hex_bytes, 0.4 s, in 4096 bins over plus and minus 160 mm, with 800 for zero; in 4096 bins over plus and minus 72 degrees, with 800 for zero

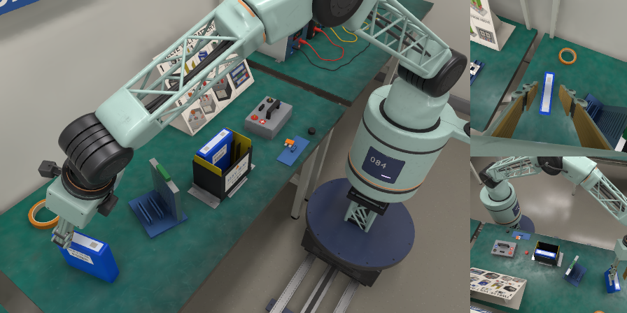R -335 731 472, -39 91 16, 37 0 93, 60. Base. Camera 932, 3 72 69, 100 -3 0

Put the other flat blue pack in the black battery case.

7268049C9800800800A80800800800
